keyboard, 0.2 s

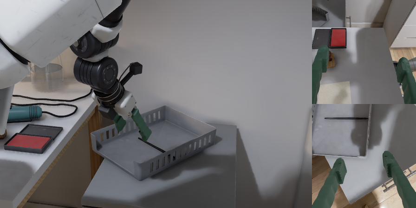R -55 507 984, 29 82 49, 82 4 -56, 69. L -567 356 953, 77 57 -28, -37 3 -93, 124. Camera 705, 1 40 91, 100 -1 0

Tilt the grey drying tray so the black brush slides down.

R> d11 f34 w22 i1 e6 l1 x11
